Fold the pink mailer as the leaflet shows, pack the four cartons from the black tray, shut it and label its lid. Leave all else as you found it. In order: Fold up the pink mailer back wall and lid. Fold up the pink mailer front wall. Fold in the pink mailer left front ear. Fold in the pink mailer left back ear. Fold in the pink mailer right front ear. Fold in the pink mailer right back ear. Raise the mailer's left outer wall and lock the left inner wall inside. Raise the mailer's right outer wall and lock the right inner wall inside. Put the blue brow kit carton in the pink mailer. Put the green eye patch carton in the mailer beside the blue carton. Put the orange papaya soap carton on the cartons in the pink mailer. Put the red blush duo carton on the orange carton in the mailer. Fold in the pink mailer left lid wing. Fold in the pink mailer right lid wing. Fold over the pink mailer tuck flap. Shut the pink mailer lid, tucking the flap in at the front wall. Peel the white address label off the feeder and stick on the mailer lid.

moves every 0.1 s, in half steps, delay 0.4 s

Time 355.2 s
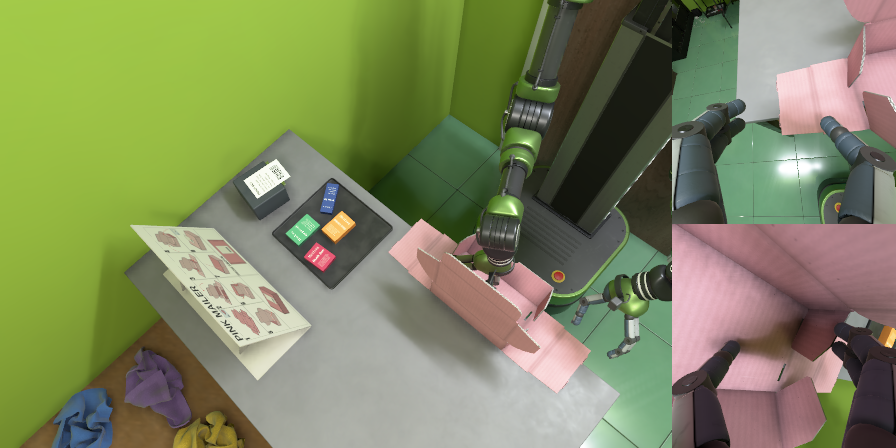C564 R543813359449586496416450520104t500441646i512561646m488562647e585765445 L617803316455569443444528578082t500550645i512451647m488450647e680776413

R497534506 L493586487473506510500t500506500
Rt500483495 L475560475470506516500
Rt500482495 L463534463470506518500
L459510462475504517500
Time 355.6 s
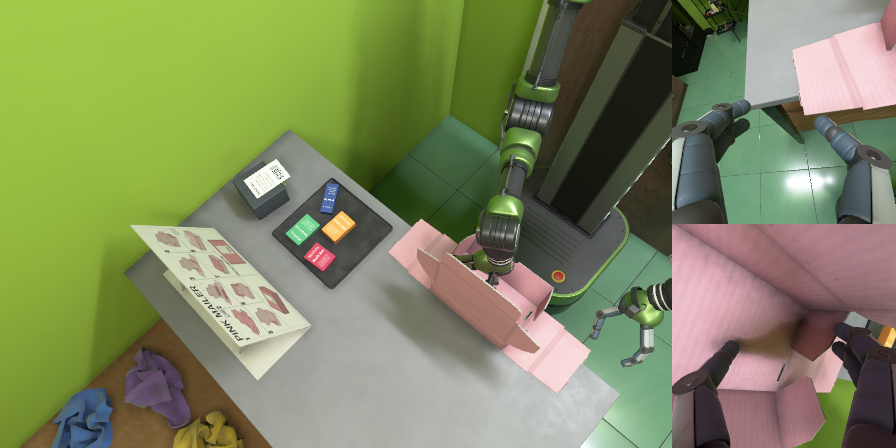C564 R543813359449586496416450520104t500440646i512561647m488562647e585765445 L624817314452562438444533576076t500547646i512454646m488453647e681775418

Rt500481495 L463492466483504514500t500502500i500498500m500498500
Rt500481494i500492501 L475474475500500511500
L486460483520496508500t500504500i500496500m500496500
Rt500480494 L493450487534494506500
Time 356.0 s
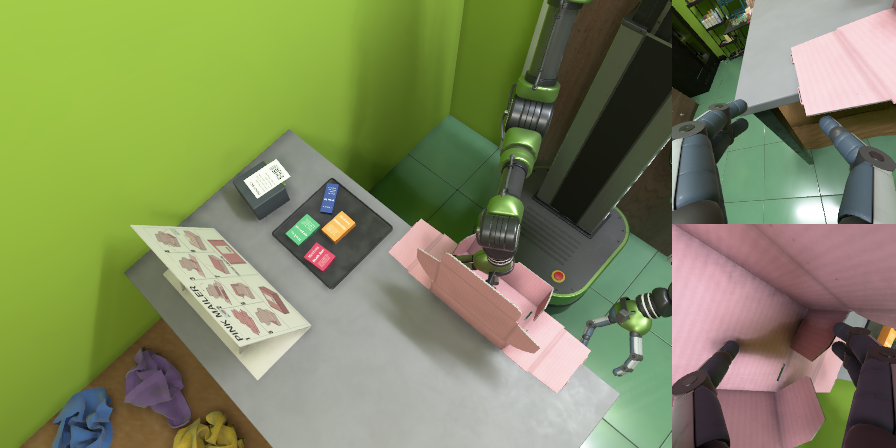C564 R543813359448586496416450520104t500440646i512561647m488562647e585765445 L619824310445547431444540572080t500549646i512452647m488452647e681775417

Ri500492502 L496444490544492504500t500505500i500496500m500496500
Rt500480494 L494444494548490503500t500504500i500497500
L490446499551490503500t500506500i500496500m500496500
L486446506551488503500
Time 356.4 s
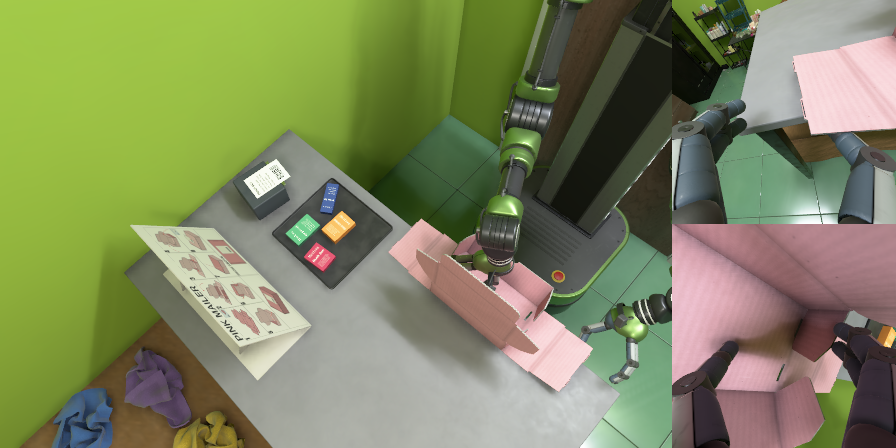C564 R543813359448586496416450520106t500439646i512561646m488562647e585765445 L616819307443547433441533574086t500553646i512449647m488449647e680776413

Rm500498500 L480448511549486501500t500505500i500496500m500496500
Rt500480493m500497500 L479456516548484500500
Ri500490501 L477464517547480499500t500504499i500497499m500497499
Rt500479493 L477472517547478499500i500498499
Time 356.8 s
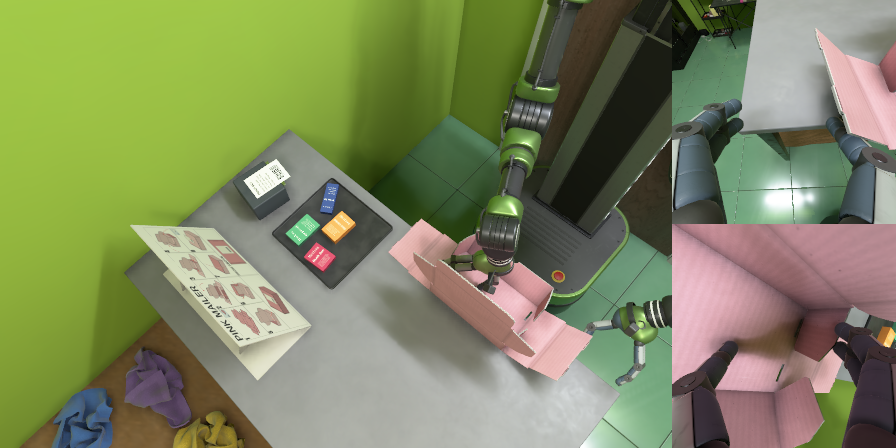C564 R543813359448585496416450519107t500439646i512563647m488563646e585765445 L615810306445563445436511576096t500558646i512445647m488445647e678776407

L476478516545476497500t500503499i500497500m500497500
Rm500498501 L476482516544474496500m500498500
Ri500491502 L476486516544474496500t500502500i500497500m500497500
Rt500479494 L473486518542472494500t500502500
